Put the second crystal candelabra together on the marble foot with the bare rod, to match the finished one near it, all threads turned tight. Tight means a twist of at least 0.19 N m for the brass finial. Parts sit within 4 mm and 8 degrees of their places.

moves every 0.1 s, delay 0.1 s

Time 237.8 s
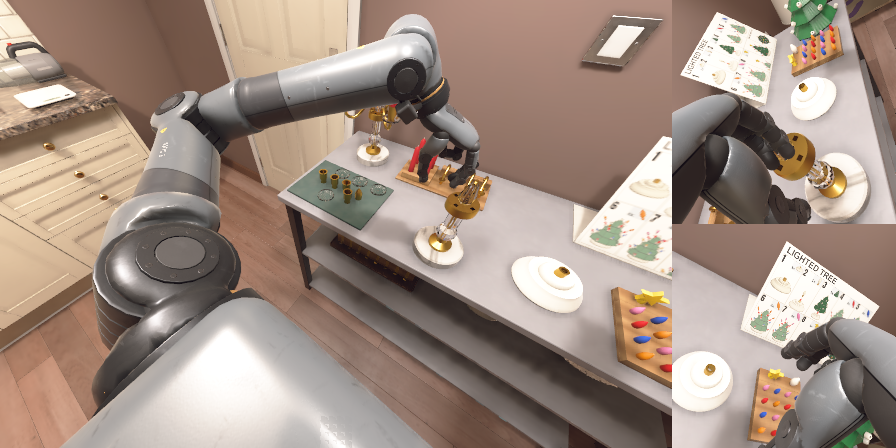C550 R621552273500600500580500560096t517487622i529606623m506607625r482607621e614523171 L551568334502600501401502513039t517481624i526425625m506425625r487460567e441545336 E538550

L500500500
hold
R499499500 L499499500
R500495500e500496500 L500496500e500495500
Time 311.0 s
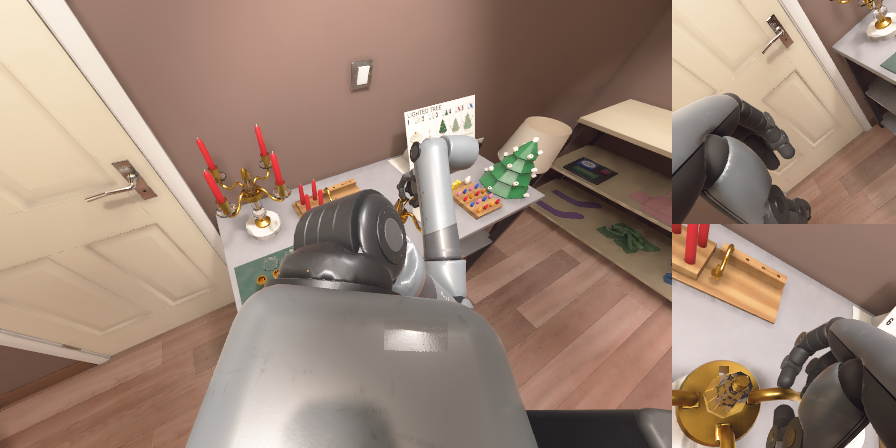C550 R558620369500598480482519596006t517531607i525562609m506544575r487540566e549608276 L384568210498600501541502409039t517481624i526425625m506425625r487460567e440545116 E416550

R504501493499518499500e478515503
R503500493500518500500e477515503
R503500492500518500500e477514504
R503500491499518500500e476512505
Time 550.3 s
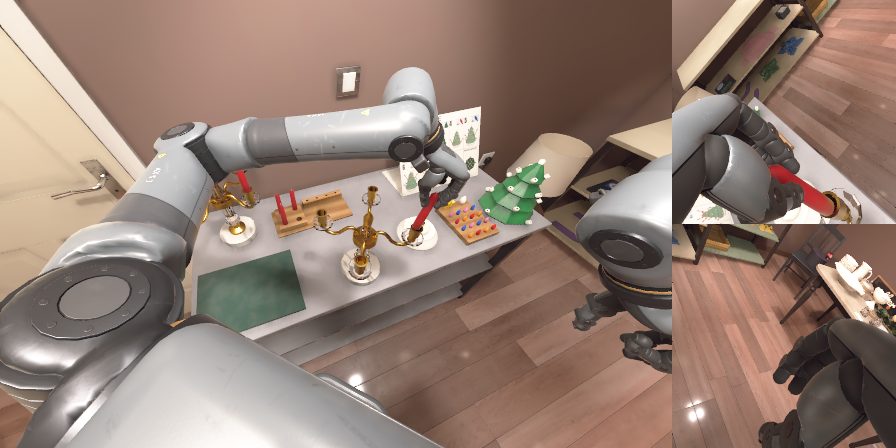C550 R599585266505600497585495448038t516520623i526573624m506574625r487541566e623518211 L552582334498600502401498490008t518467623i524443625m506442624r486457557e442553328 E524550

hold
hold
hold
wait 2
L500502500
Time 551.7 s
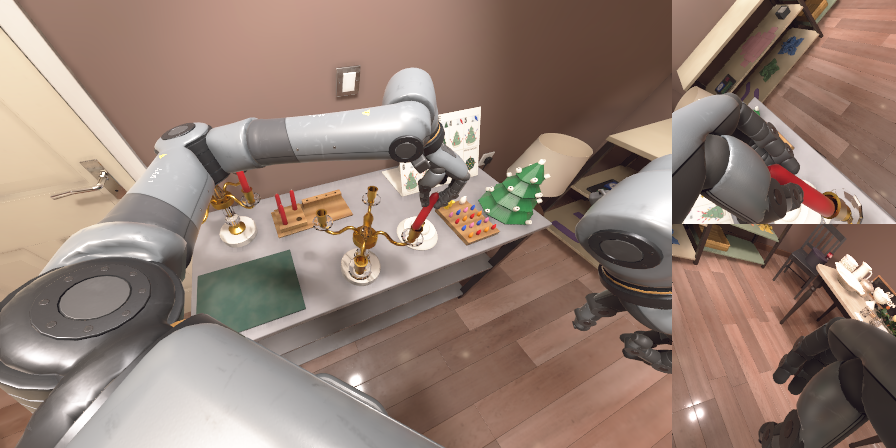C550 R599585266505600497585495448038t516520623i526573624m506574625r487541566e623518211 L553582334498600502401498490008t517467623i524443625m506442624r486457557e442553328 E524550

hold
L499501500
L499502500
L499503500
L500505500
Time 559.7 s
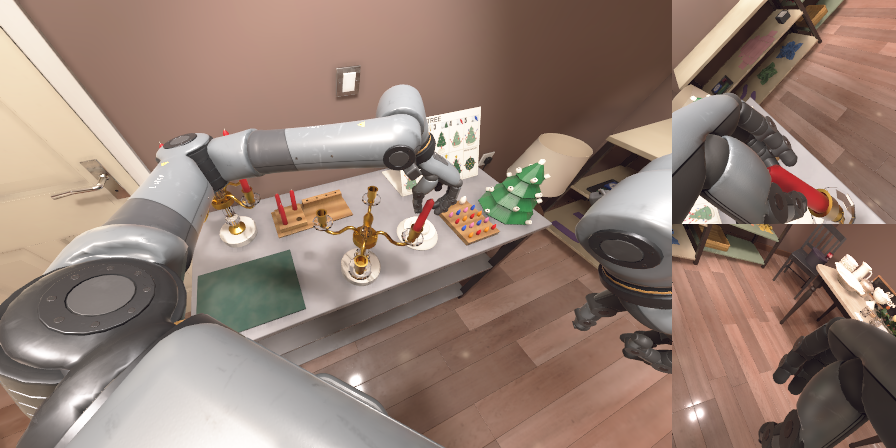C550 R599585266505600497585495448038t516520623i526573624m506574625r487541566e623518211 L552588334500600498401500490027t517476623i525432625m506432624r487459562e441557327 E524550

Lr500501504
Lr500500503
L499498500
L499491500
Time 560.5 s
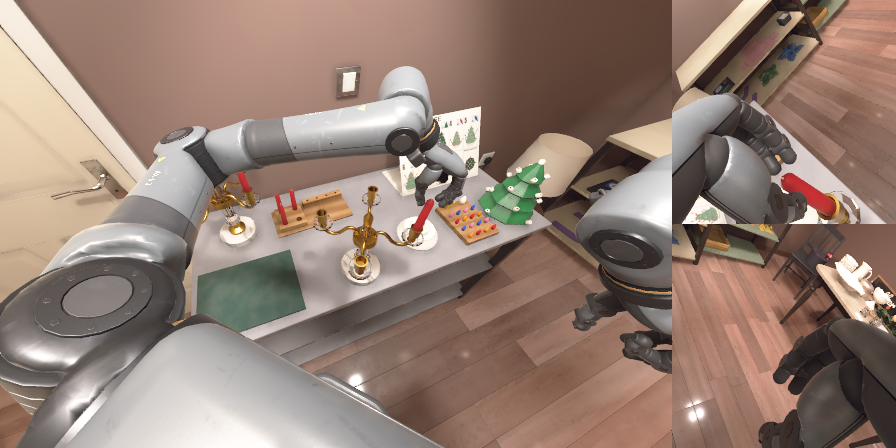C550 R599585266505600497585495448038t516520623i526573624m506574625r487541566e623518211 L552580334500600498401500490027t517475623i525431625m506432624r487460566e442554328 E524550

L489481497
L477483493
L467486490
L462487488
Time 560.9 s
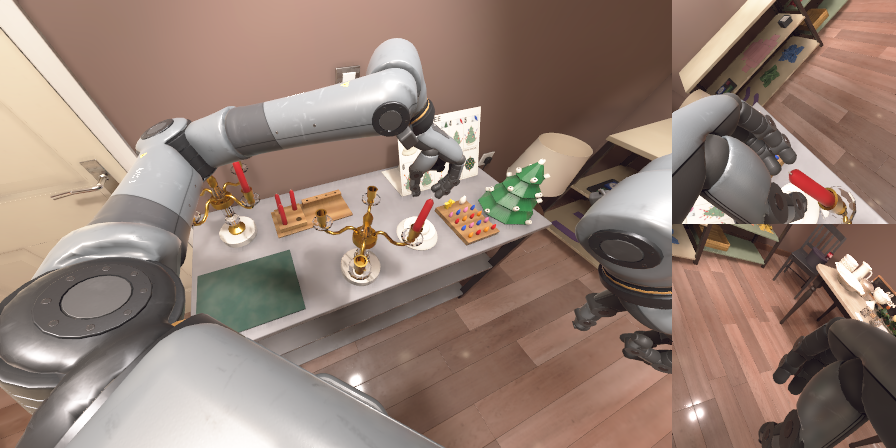C550 R599585266504600497585495448038t516520623i526573624m506574625r487541566e623518211 L543572332501600498401500490027t517475623i525431625m506432624r487460566e433550326 E524550

L464487488
L473489491
L483493495500500501500
L493498498
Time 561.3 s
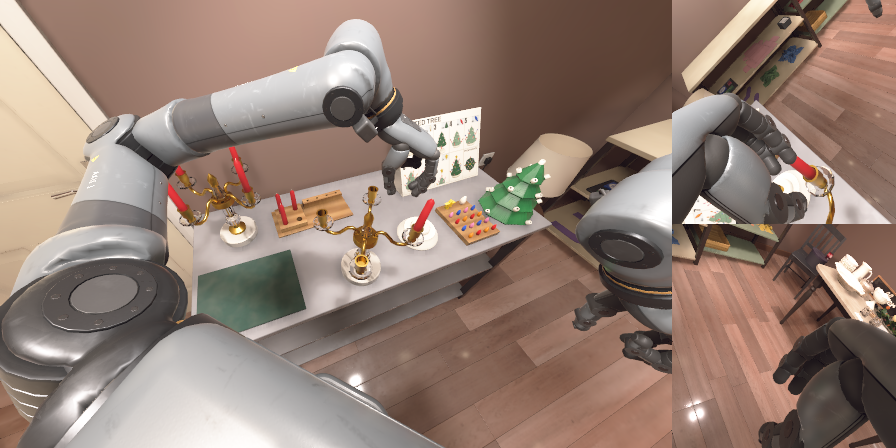C550 R600585266505600497585495448038t516520623i526573624m506574625r487541566e623518211 L531567328501600498401501490027t517475623i525431625m506432624r487460566e423547321 E524550

hold
L500500500
hold
hold
hold
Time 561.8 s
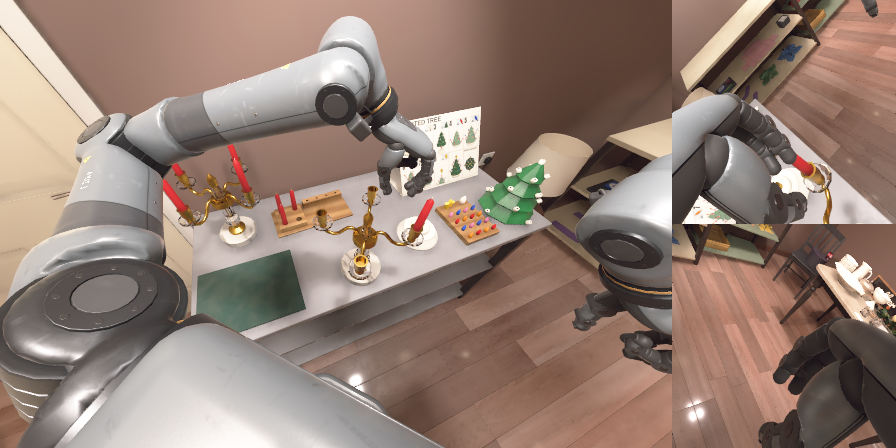C550 R599585266505600497585495448038t516520623i526573624m506574625r487541566e623518211 L531567327500600498401500490027t517475623i525431625m506432624r487460566e422547321 E524550

L500499500
L499499500
hold
hold
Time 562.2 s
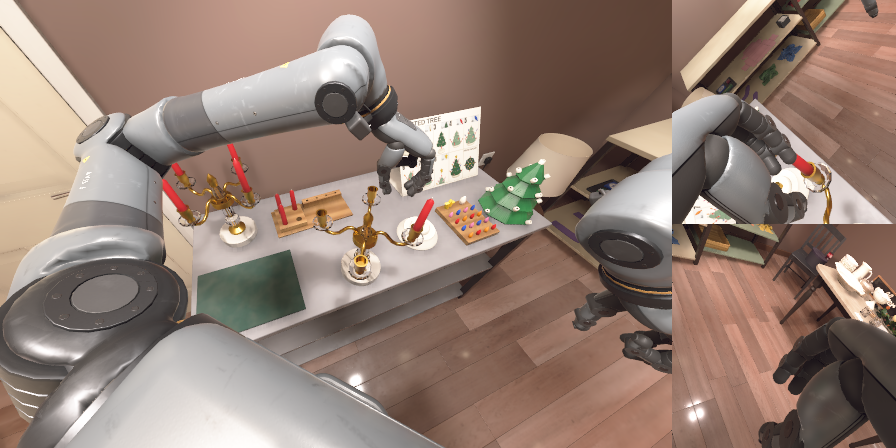C550 R599585266505600497585495448038t516520623i526573624m506574625r487541566e623518211 L530567327500600498401500490027t517475623i525431625m506432624r487460566e422547321 E524550

L494505505501495500500t500502500i500499500m500498500
L487510512501490500500t500503500i500497500m500497500e483495490
L482514516502486500500
L480516518502484500500
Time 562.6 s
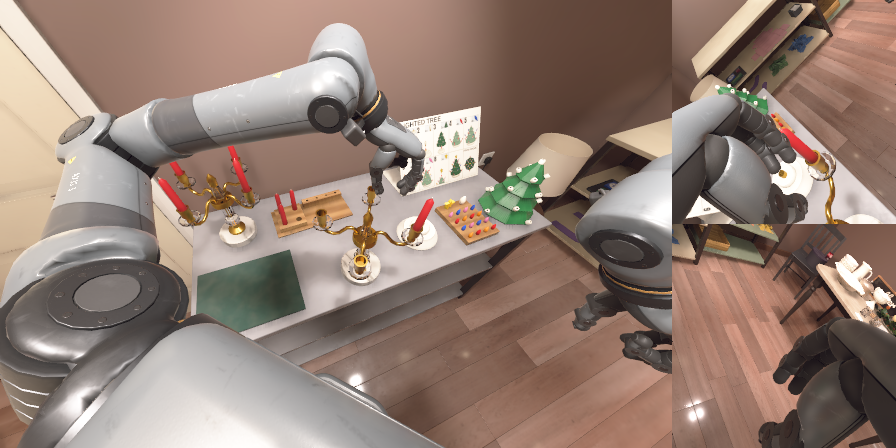C550 R599585266505600497585495448038t516520623i526573624m506574625r487541566e623518211 L526571332500600500403500477032t517477623i526429625m506429624r487460566e416545317 E524550

L480517520502483500500
L481517521503483501500
L482517520503483501500
L482517521503482501500
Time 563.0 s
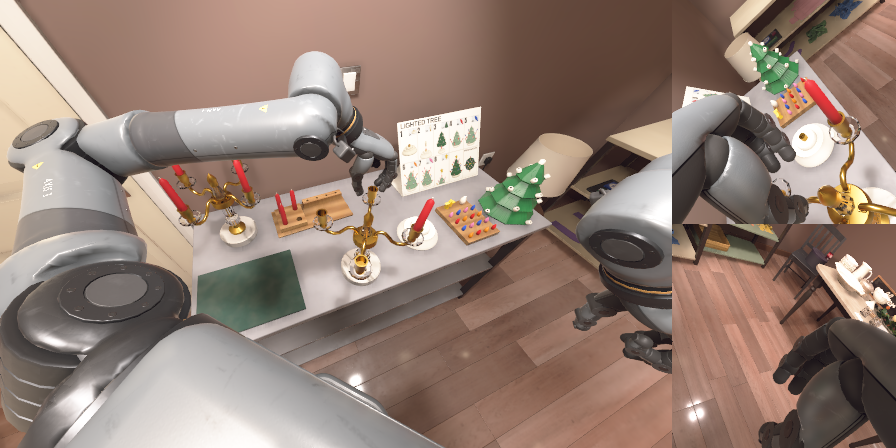C550 R599585266505600497585495448038t516520623i526573624m506574625r487541566e623518211 L517578341499600504412500453033t517478623i526429625m506429624r487460566e408545312 E524550

L480519521502482501500
L479519521502483501500
L479519522502483502500
L479520523502482502500
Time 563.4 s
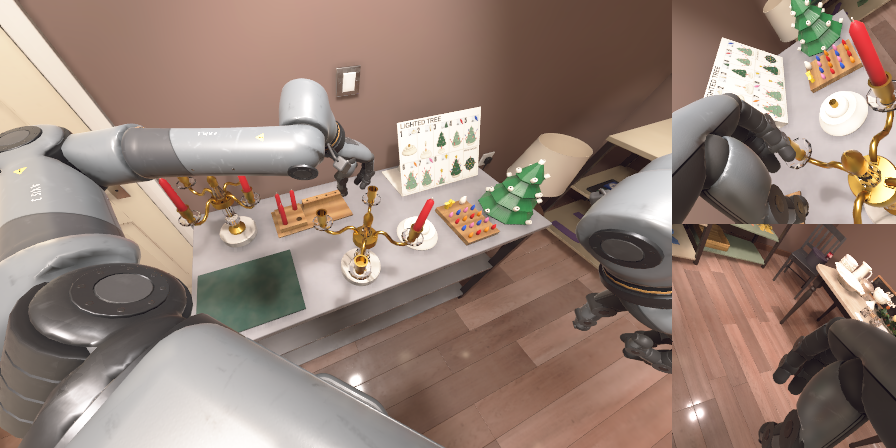C550 R600585266505600497585495448038t516520623i526573624m506574625r487541566e623518211 L508587350495600506428500431033t517478623i526429625m506429624r487460566e405545308 E524550

L478520522503483502500
L476521522502483502500
L475521522502483502500
L473522523502482502500
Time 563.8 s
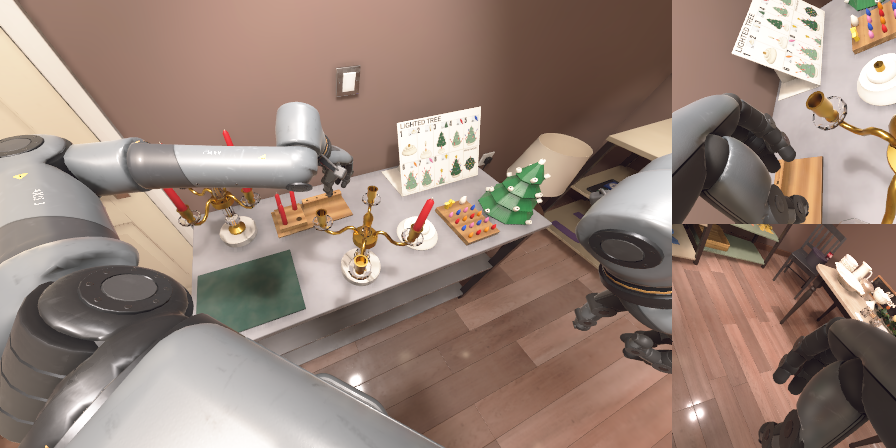C550 R599585266505600497585495448038t516520623i526573624m506574625r487541566e623518211 L497596360491599507448501415033t517478623i526429625m506429624r487460566e402547306 E524550

L472521523502482502500
L470522522501483503500
L469523521501483503500
L467523521501482503500e499503499
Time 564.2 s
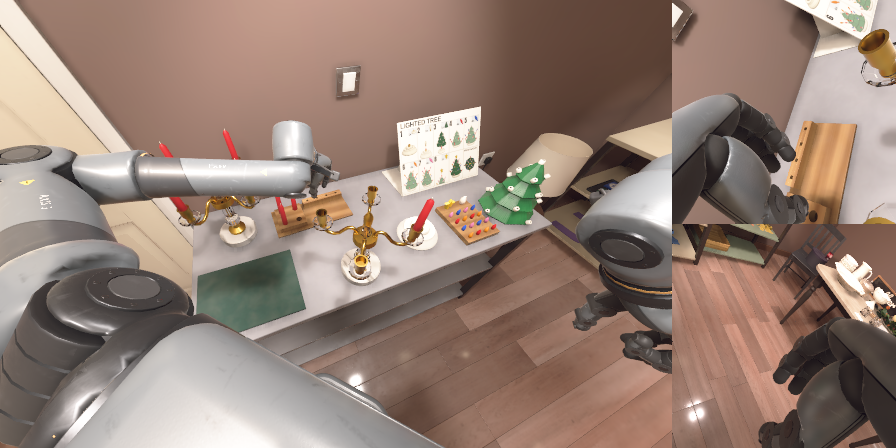C550 R599585266505600497585495448038t516520623i526573624m506574625r487541566e623518211 L483605369485599505472501404033t517478623i526429625m506429624r487460566e401550304 E524550

L465524520501483502500
L464523520501483502500
L463524518500482503500
L464523517500483503500
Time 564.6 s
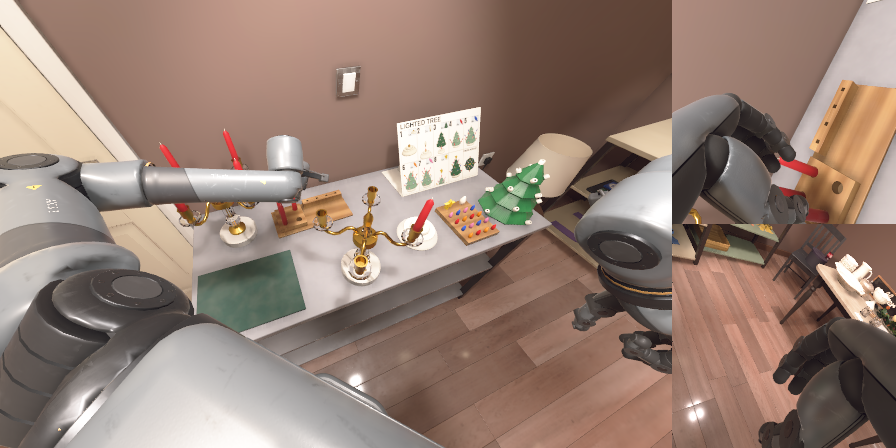C550 R599585266505600497585495448038t516520623i526573624m506574625r487541566e623519211 L467616378481598501499501400033t517478623i526429625m506429624r487460566e400553304 E524550

L465524515500483503500
L467523513500483503500
L476520509500485503500
L485516505500488502500
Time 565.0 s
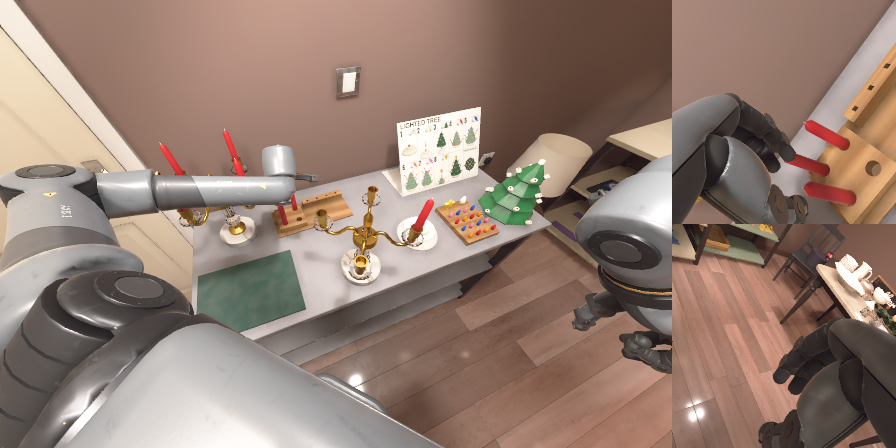C550 R599585266505600497585495448038t516520623i526573624m506574625r487541566e623518211 L453626383477597496523501403033t517478623i526429625m506429624r487460566e401557304 E524550

L494509502
L498503501501498501500
hold
L501499499
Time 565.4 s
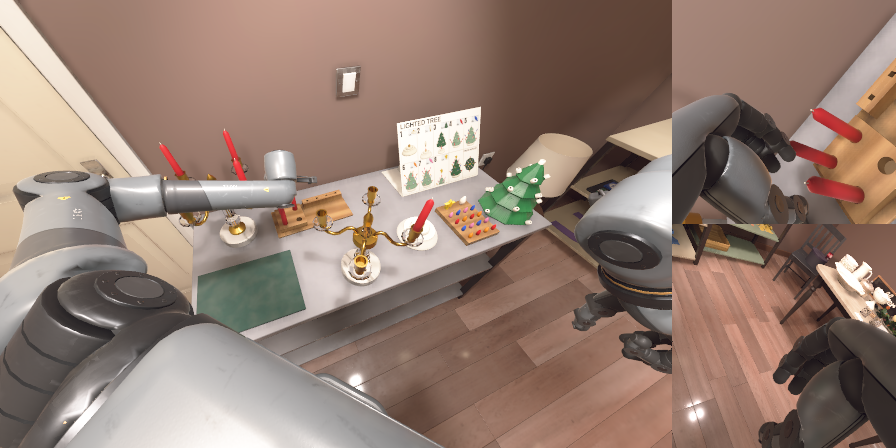C550 R599585266505600497585495448038t516520623i526573624m506574625r487541566e623518211 L451628383476597495529502404033t517478623i526429625m506429624r487460566e402559305 E524550

L501501500t500498500i500502500m500502500
L500508501t500496500i500503500
L500515502t500498500i500502500
L500519502t500496500i500503500m500502500
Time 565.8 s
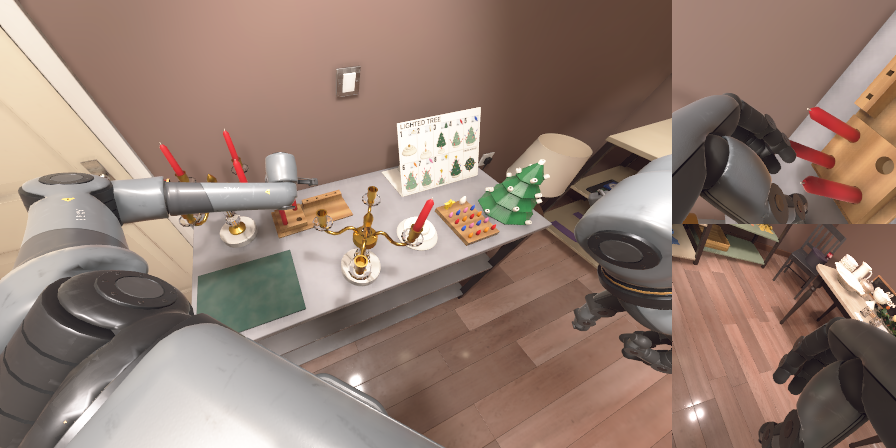C550 R599585266505600497585495448038t516520623i526573624m506574625r487541566e623519211 L451632384476597495529502404028t517475623i526431625m506430624r487460566e403561305 E524550

L500519501t500500501i500500499m500501500
L500518500t500501500i500500499e503506502
L501516500i500499500
L500513500t500501500
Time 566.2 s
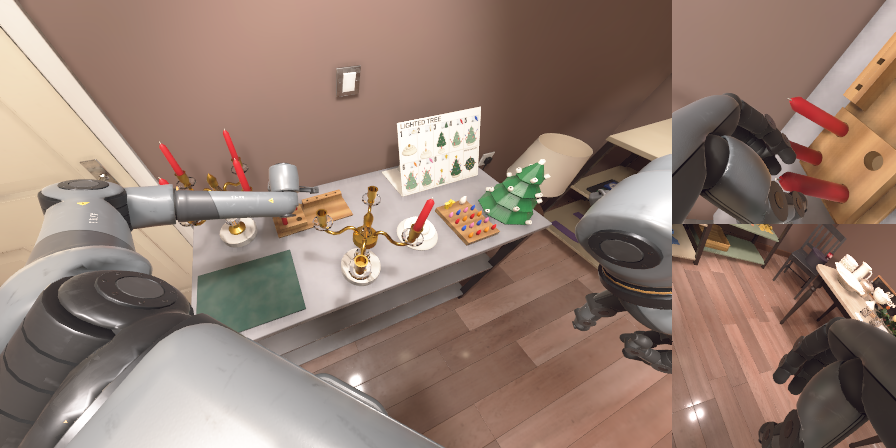C550 R599585266505600497585495448038t516520623i526573624m506574625r487541566e623518211 L451639384476597495529502404027t517475623i526431624m506431624r487460566e405564306 E524550

L500511500
L500507500
hold
hold
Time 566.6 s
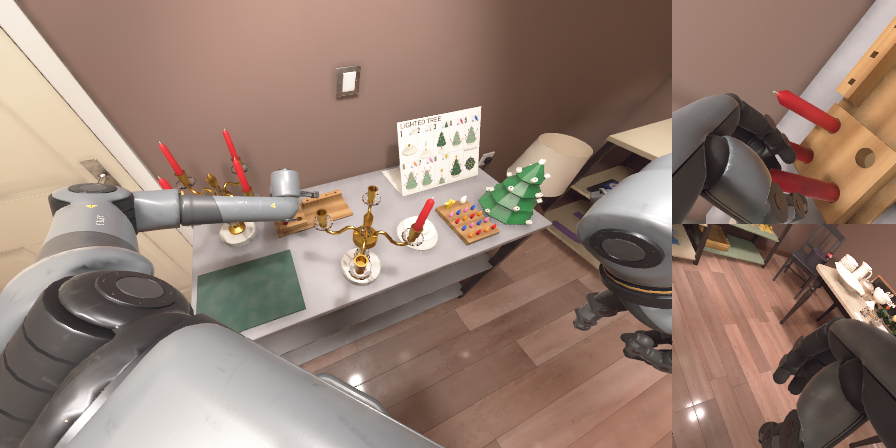C550 R599585266505600497585495448038t516520623i526573624m506574625r487541566e623518211 L451642384476597495529502404028t517476624i526431625m506431624r487460566e405566306 E524550

hold
Lt500494500i500505500m500505500
hold
Li500505500m500505500
Lt500495500i500505500m500505500
Lt500495500i500505500m500505500
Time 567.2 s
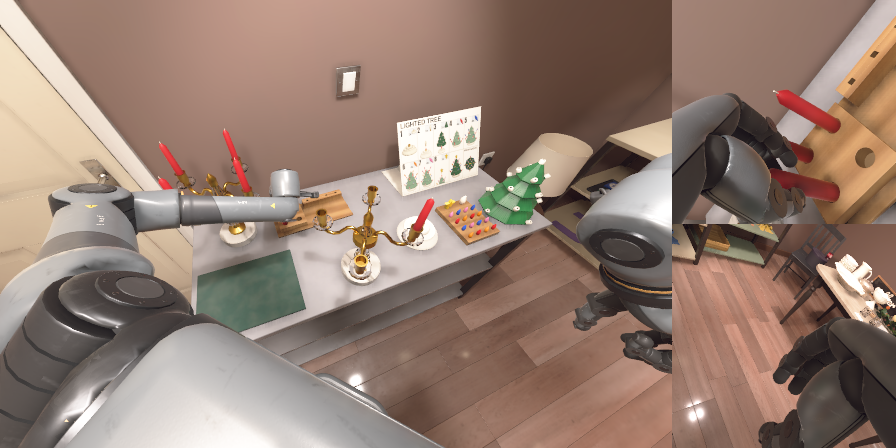C550 R599585266505600497585495448038t516520623i526573624m506574625r487541566e623518211 L451642384476597495529502404017t517470624i525436625m506437624r487460566e405566306 E524550

Li500505500m500505500
Lt500500499i499505500m500501500
Li499505500
Lt500498499i500502499m500501499
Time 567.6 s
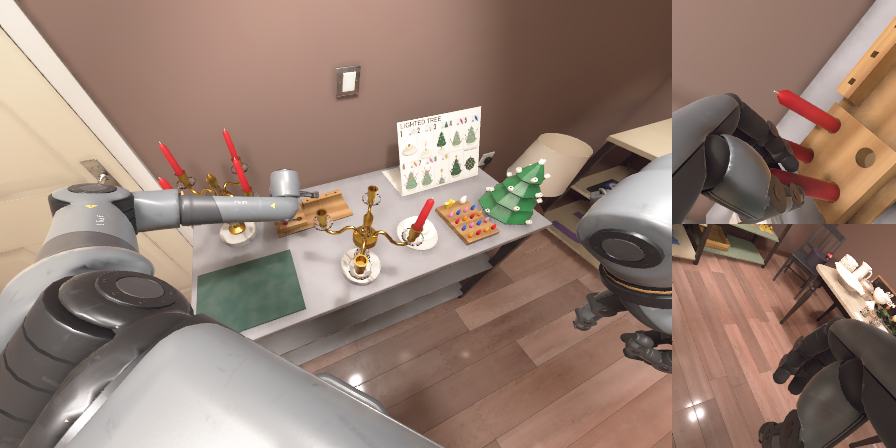C550 R599585266505600497585495448038t516520623i526573624m506574625r487541566e623518211 L451642384476597495529502404012t517469624i525441625m506439625r487460566e405566306 E524550

Lt501491499i500502499m500504499r500500499
Lt501487497i500503498m500506498r500500497
Lt501486497i500504499
Li500505498m500507497r500500497
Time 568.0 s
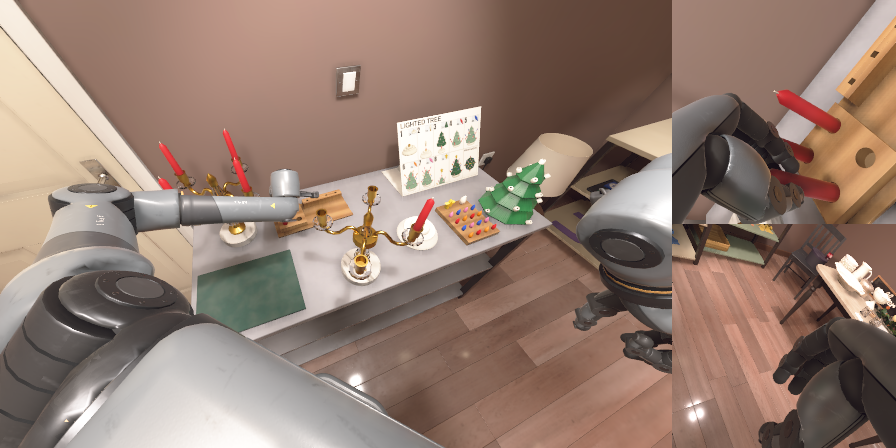C550 R599585266505600497585495448038t516520623i526573624m506574625r487541566e623518211 L451642384476597495529502404009t517467624i524442625m506440625r487460565e405566306 E524550

Lt501489497r500500497
Li500506498
Lr500500497
hold
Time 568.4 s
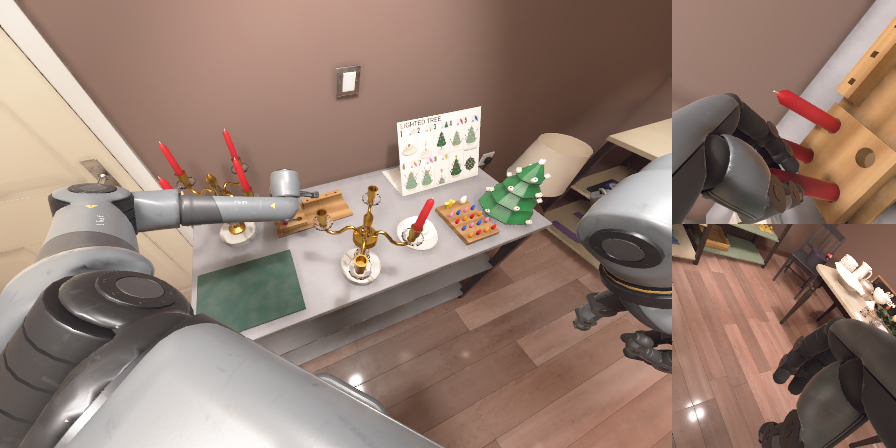C550 R599585266505600497585495448038t516520623i526573624m506574625r487541566e623518211 L451642384476597495529502404009t517466624i524442624m506440625r487460561e405566306 E524550

L500498500r500500497
L500494500
L500489500
L500484500r500499499
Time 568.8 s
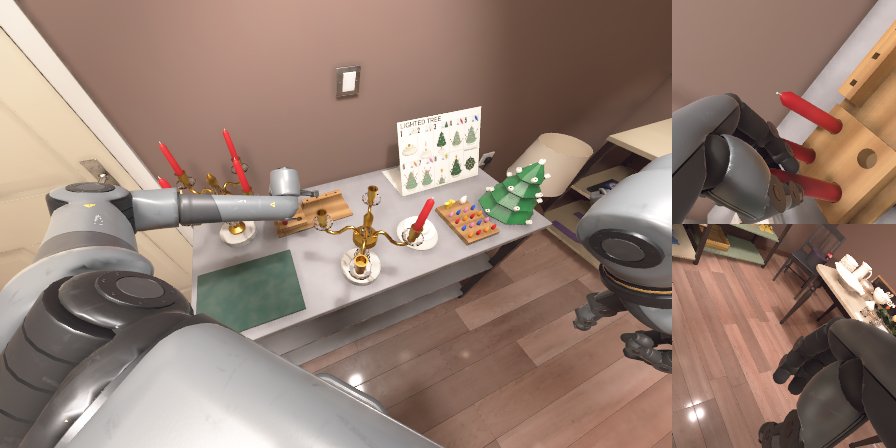C550 R599585266505600497585494448038t516520623i526573624m506574625r487541566e623518211 L451640384476597495529502404009t517466624i524442624m506440625r487460558e405565306 E524550

L500479500500501500500
L501475500500503500500
L508474498500507500500r500499499
L518474496500512500500
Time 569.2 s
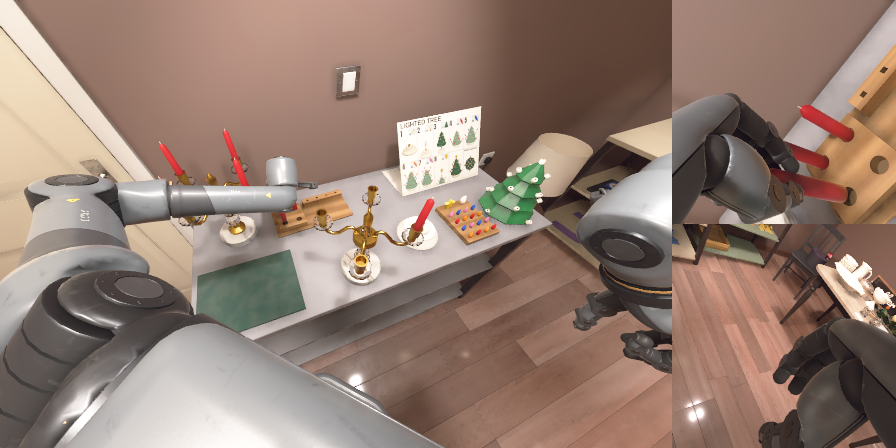C550 R599585266505600497585494448038t516520623i526573624m506574625r487541566e623518211 L453630384476597496524502403009t517466624i524442624m506440625r487459557e403560305 E524550

L527476495500516500500
L534476494500517500500
L538474493500517500500e505493506
L540472492500517500500e507493508
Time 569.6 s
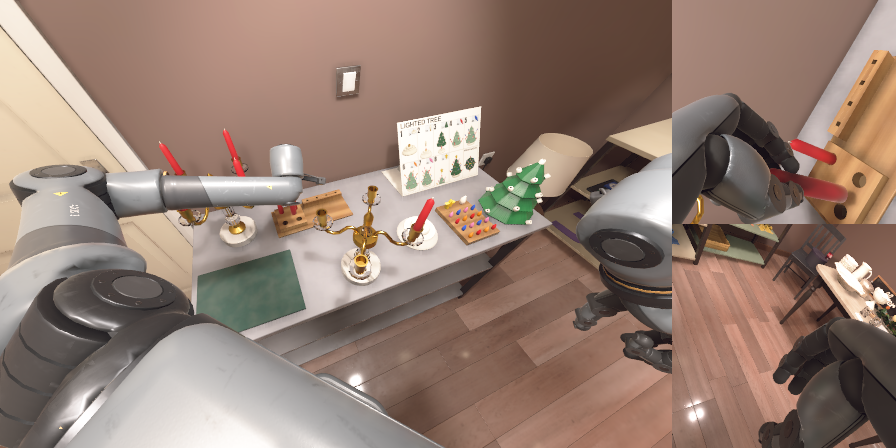C550 R599585266505600497585494448038t516520623i526573624m506574625r487541566e623518211 L467619382476597502499502400009t517466624i524442624m506440625r487458557e403557306 E524550

L542470491500516500500e511496511
L543469491500514500500
L542469492500512499500
L543469492500511499500
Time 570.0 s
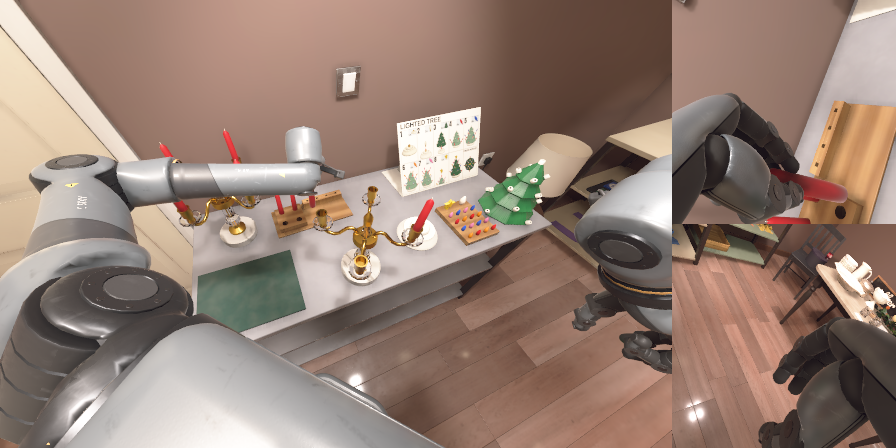C550 R599585266505600497585494448038t516520623i526573624m506574625r487541566e623518211 L485606379477597507478502403009t517466624i524442624m506440625r487458557e409556312 E524550

L542469492500510500500
L542469492500508500500
L543470492500507500500
L544471491500507500500e534497519
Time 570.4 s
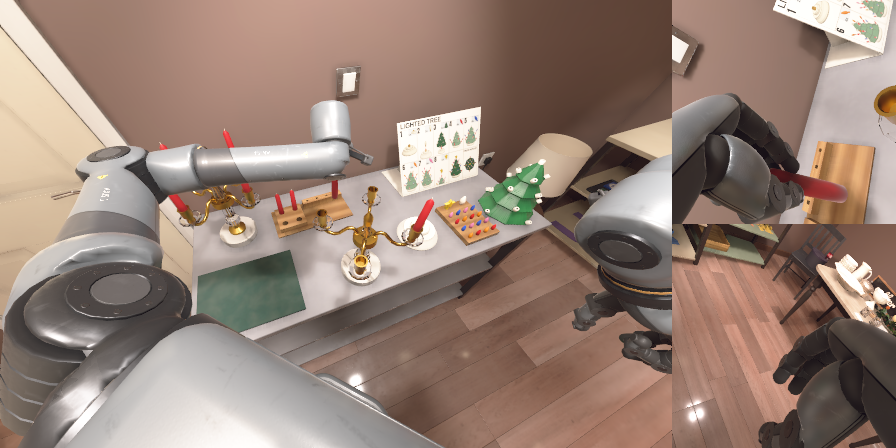C550 R599585266505600497585494448038t516520623i526573624m506574625r487541566e623518211 L504593375479597510465502406009t517466624i524442624m506440625r487458557e420557319 E524550

L543472491500506500500e534495517
L541473492500505500500e534493515
L535478493500503500500
L526484495501502500500
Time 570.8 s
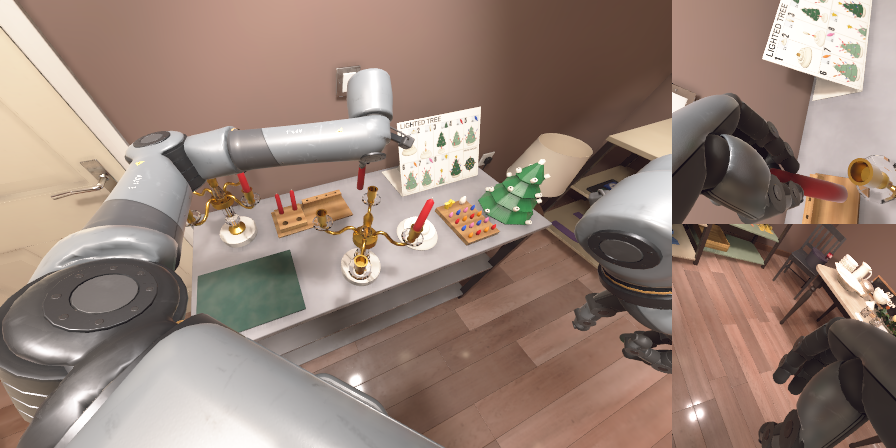C550 R599585266505600497585494448038t516520623i526573624m506574625r487541566e623518211 L522582372479597511458502409009t517466624i524442624m506440625r487458557e435554326 E524550

L515491497
hold
L500499500
hold
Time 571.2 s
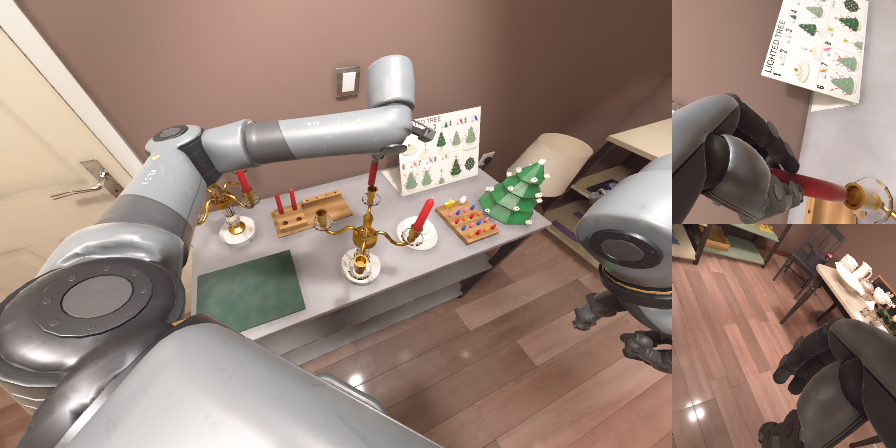C550 R599585266505600497585494448038t516520623i526573624m506574625r487541566e623518211 L526579372479597512458502409009t517466624i524442624m506440625r487458557e439554327 E524550

hold
L501501499499500500500
L502502498497500500500
L503503498495499500500
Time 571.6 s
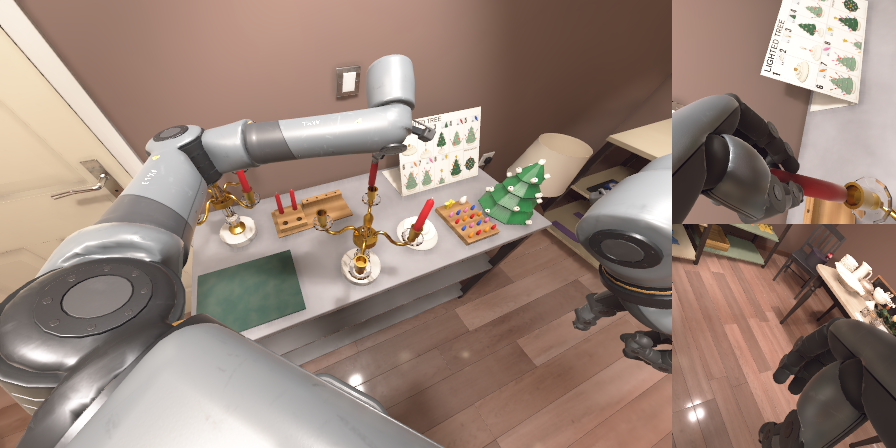C550 R599585266505600497585495448038t516520623i526573624m506574625r487541566e623518211 L527580371479597510458500409009t517466624i524442624m506440625r487458557e439554327 E524550

L503503499496499500500
L501504499
L500504500
L500503500
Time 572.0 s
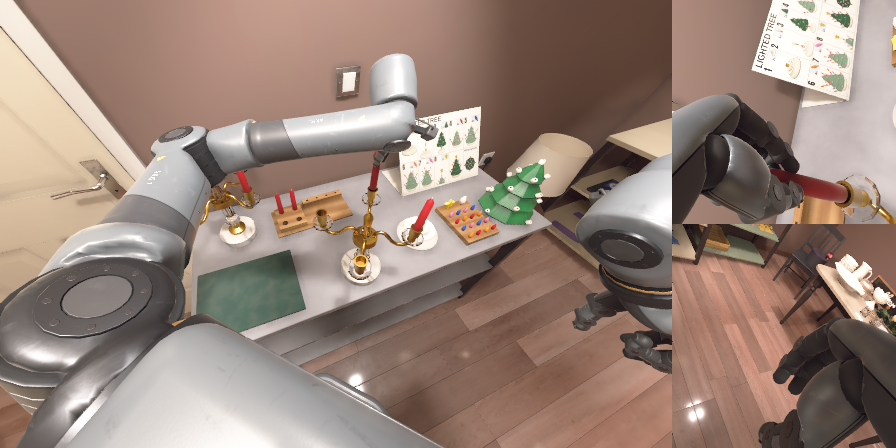C550 R599585266505600497585495448038t516520623i526573624m506574625r487541566e623518211 L527582371479598506458497409009t517466624i524442624m506440625r487458557e440555327 E524550

L500503500
L500504499
L500505499
L500505500
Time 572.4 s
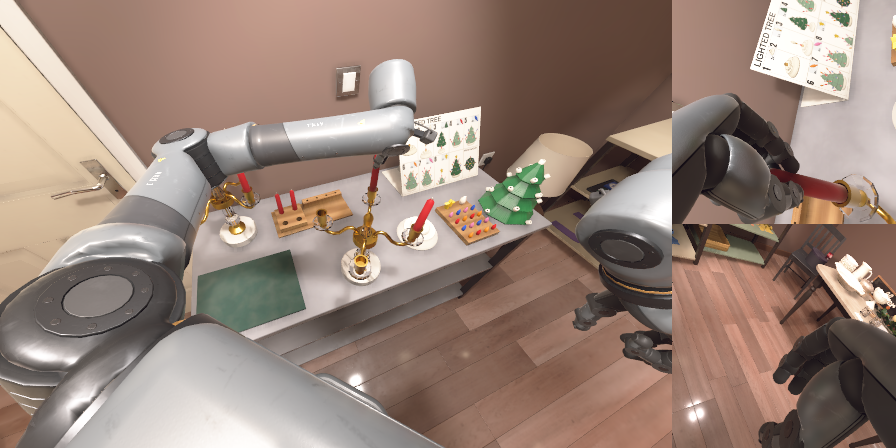C550 R599585266505600497585495448038t516520623i526573624m506574625r487541566e623518211 L527583371479598506458497409009t517466624i524442624m506440625r487458557e440555327 E524550

L500505500
L500505499
L500505499
L500505500
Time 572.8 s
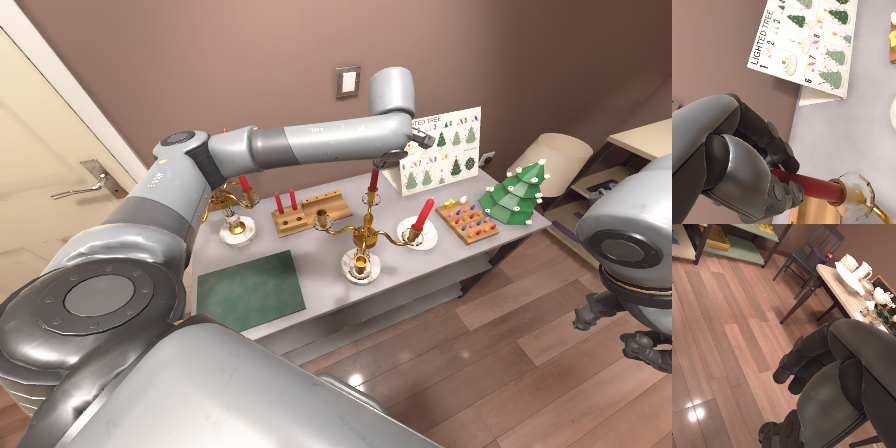C550 R599585266505600497585495448038t516520623i526573624m506574625r487541566e623518211 L527586371479598506459497409009t517466624i524442624m506440625r487458557e440556327 E524550

L500505500
L500505499
L500504499
Lt500489497i500504499m500508497r500499500
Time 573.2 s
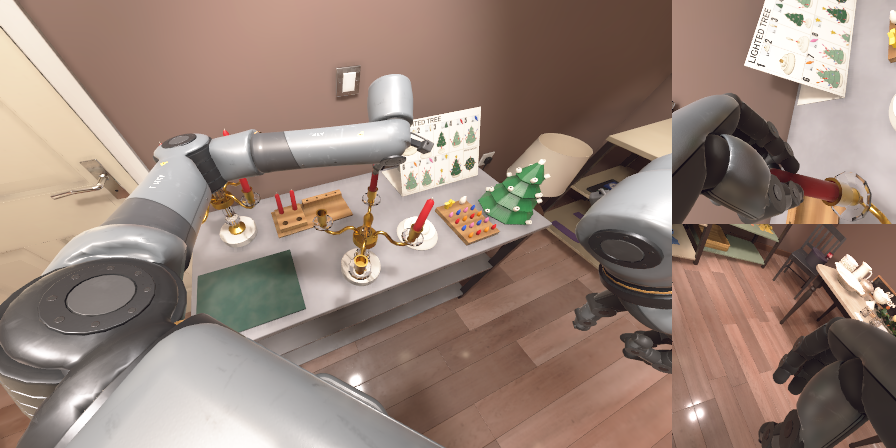C550 R599585266505600497585495448038t516520623i526573624m506574625r487541566e623518211 L527588370479598506458497409009t517466624i524442624m506440625r487458557e440557327 E524550

L500499500
hold
hold
hold
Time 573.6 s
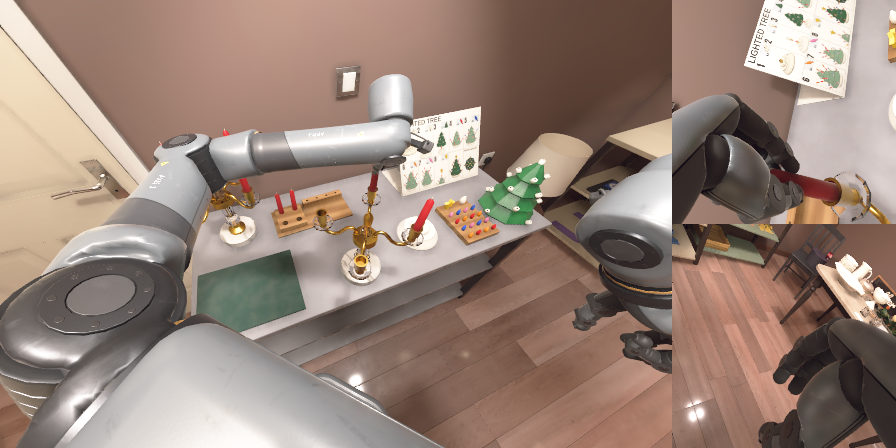C550 R599585266505600497585495448038t516520623i526573624m506574625r487541566e623518211 L527588371479598506458497409009t516467624i524442625m506440625r486457557e440557327 E524550

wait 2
Lt500494498i500502499m500504498
Lt500499500i500501500m500501500
Lt500501500i500499500m500499500
Lt500501500i500498500m500498500
Lt500502500i500497500m500498500
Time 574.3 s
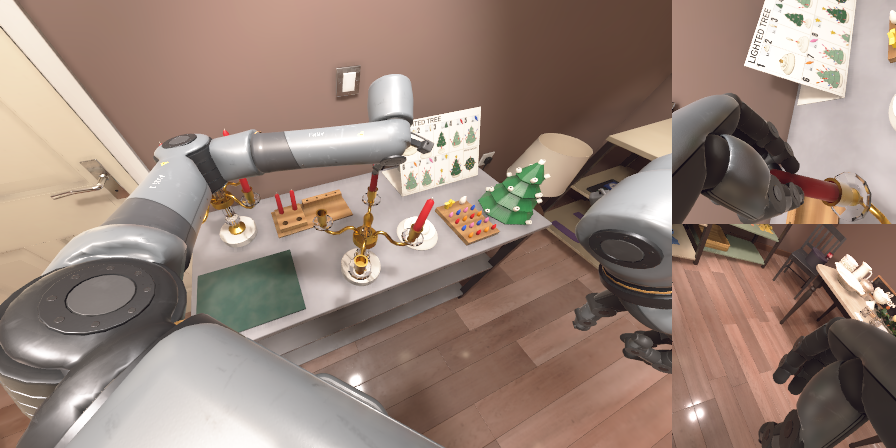C550 R599585266505600497585495448038t516520623i526573624m506574625r487541566e623518211 L527587371479598506458497409012t516468624i525442625m506439625r486457557e440557327 E524550

Lt500502500i500497500m500497500
Lt500507500i501491500m500493500r500501503
Lt500509499i501489500m500491499r500502506
Lr500503507
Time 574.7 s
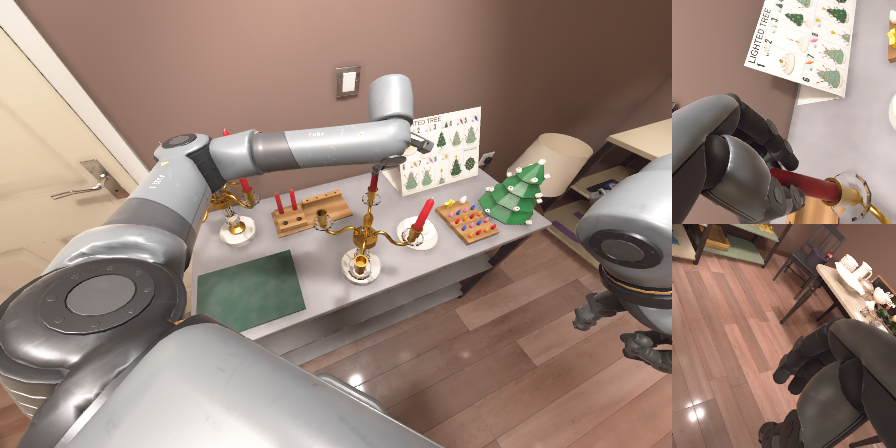C550 R599585266505600497585495448038t516520623i526573624m506574625r487541566e623518211 L527588371479598506458497409021t516473624i525435625m506434625r487458558e440557327 E524550

Lr500501506
Lr500500504
hold
Lr500500502
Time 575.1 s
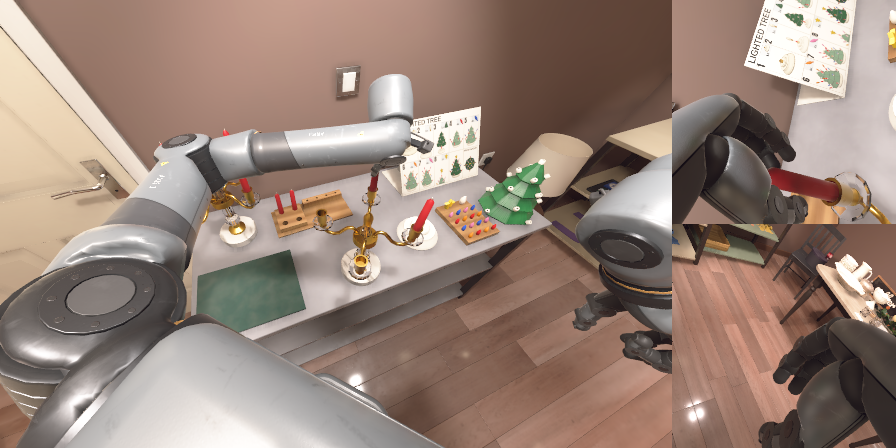C550 R599585266505600497585495448038t516520623i526573624m506574625r487541566e623518211 L527588371479598506458497409033t516478623i526428625m506428624r487459566e440557327 E524550

hold
L499496500
L499488500
L500481500
L500477500500499500500
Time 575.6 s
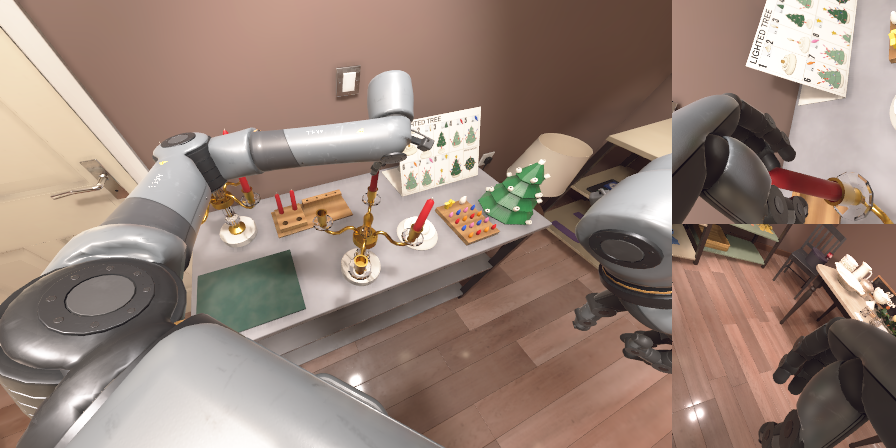C550 R599585266505600497585494448038t516520623i526573624m506574625r487541566e623518211 L527584371479598506458497409034t516478623i526428625m506428624r487460567e440556327 E524550

L497480501500496500500
L491487504499490499500
L483496508499485498500
L475506512500483497500
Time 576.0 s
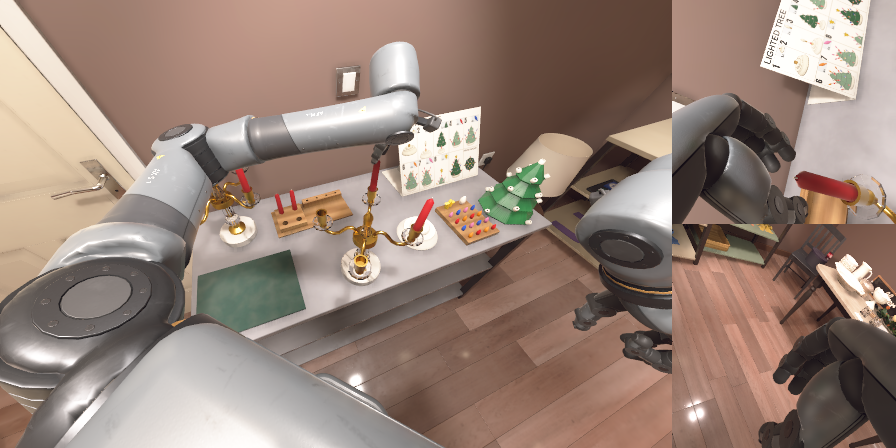C550 R599585266505600497585495448038t516520623i526573624m506574625r487541566e623518211 L525577372480598503468497405034t516478623i526428625m506428624r487460567e440554328 E524550

L468514514500483497500
L464520514500483497500e477504493
L462523514500482497500
L460524513500482498500
